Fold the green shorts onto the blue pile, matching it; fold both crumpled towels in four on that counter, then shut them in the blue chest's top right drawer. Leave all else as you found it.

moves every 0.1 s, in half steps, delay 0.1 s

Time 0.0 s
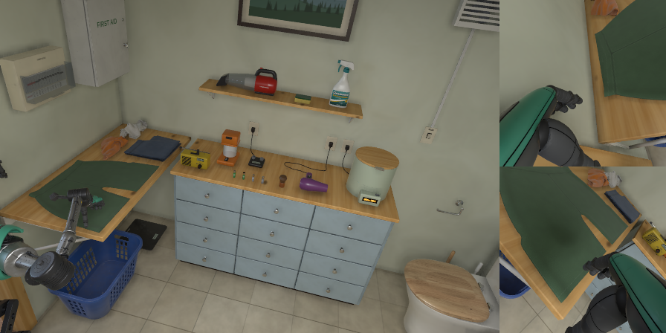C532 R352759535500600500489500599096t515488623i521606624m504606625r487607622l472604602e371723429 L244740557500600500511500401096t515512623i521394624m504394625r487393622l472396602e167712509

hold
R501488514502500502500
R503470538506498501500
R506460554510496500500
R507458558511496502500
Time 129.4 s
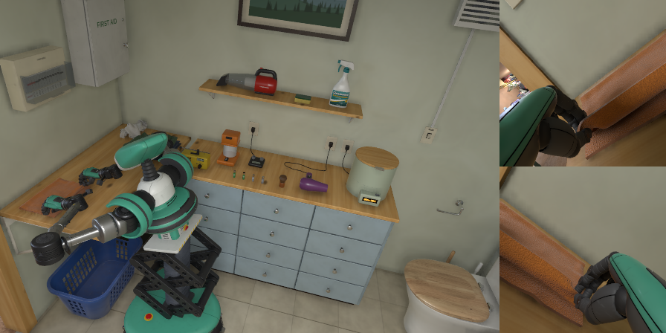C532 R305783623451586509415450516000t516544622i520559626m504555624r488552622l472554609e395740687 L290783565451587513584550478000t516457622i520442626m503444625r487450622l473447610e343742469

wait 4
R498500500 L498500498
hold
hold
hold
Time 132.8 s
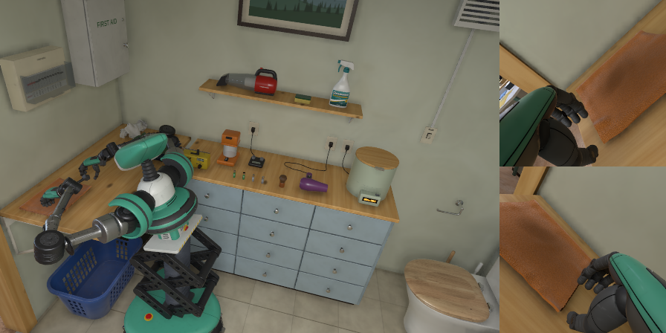C532 R313766627485599501402486488044t515517624i521576625m504576625r488577622l472579609e405729690 L302765559486599505591515461045t514483624i521423625m504423625r487423622l473421609e348735464

R490446527502476481500i500502500m500502500l500502500 L505442485492512481500i500498500m500498500r500498500l500498500
R486444530501476479500t500498500i500503500m500503500r500502500l500503500 L503436485492512481500t500503500i500498500m500498500r500497500l500497500
R482446529502476481500 L500440484492510481500t500502500i500498500m500498500l500498500
R488464519500484490500t500499500r500501500 L500462490495506489500
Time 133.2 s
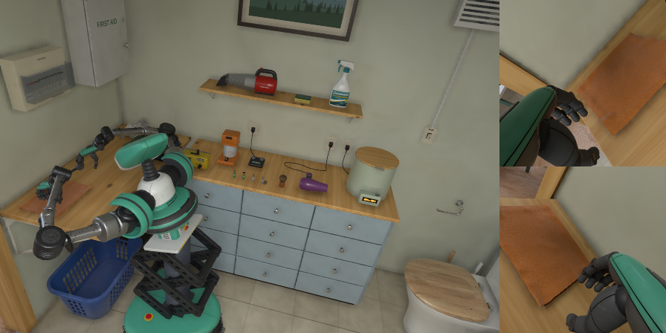C532 R310755632498600500404498473049t515515624i521579625m504579626r488579622l472582609e402725688 L303753556498600500589502454049t515485624i521421625m504421625r487420622l473418609e348730465

R497488507499494496500 L500486498
hold
hold
R507498515500496502500t500499500r500501500 L486504522500514500500t500502500i500498500m500499500r500499500l500499500
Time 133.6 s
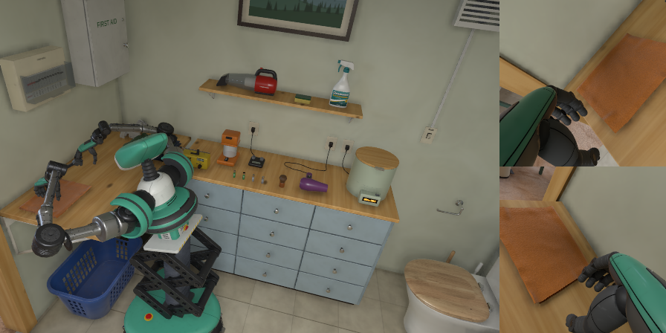C532 R310754633500600500405500470050t515515624i521580625m504580626r487580622l472582609e401725688 L303751555500600500588500453050t515486624i521421625m504421625r487420622l473418609e347729466

R515496529500490502500 L471506546500528500500m500498500r500498500l500498500e478490528
R517496537498488502500 L465506555500532500500t500503500i500497500m500497500r500497500l500497500
R517496537498490502500t500499500i500501500m500501500r500501500l501501500 L467506555500532500500
R516494533498490502500 L470510550502530502500t500503500i500498500m500498500r500498500l500498500
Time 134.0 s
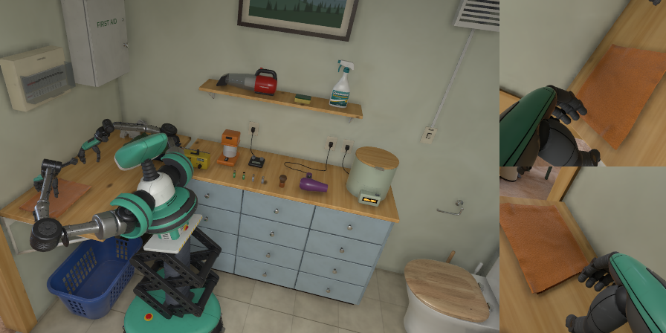C532 R314753641498600499407497462051t515514624i521580625m504580626r487581622l472583609e407728691 L295753568501600499574499432056t515489624i521418625m504418625r487417622l472415609e341728473

R517496531498488502500l500501500 L471512546502530502500i500498500m500498500r500498500
R517496531498488502500 L473514543500532502500t500503500i500497500m500497500r500497500l500498500
R515496529498488502500t500499500i500501500m500501500r500501500l500501500 L475514543500532502500l500498500
R513496528498488502500 L477516542502532500500t500502500i500498500m500497500r500498500l500498500
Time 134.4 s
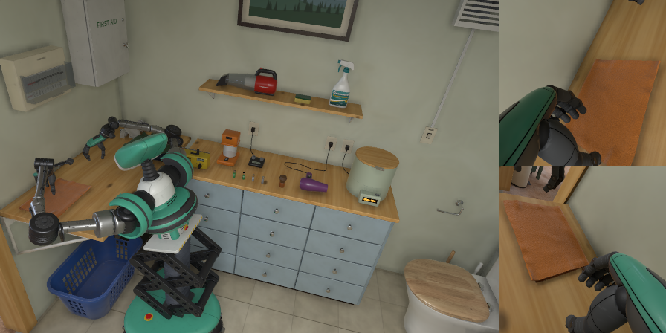C532 R317752648496600497411495454053t515513625i521581625m504581626r487581622l472584609e413731693 L289756577500600500555500417062t515492624i521415625m504415625r487414622l472412609e335729481

R512496524498490502500 L476518538502532500500t500502500i500498500r500498500l500498500
R511496522498490502500 L477518536500532502500t500503500i500497500m500498500r500497500l500498499
R511498520498488502500t500499500m500501500r500501500 L481518535500530502500m500498500e482506537
R508498517498488502500e509498502 L485520532500530500500t500503500i500498500m500497500r500498500l500497499
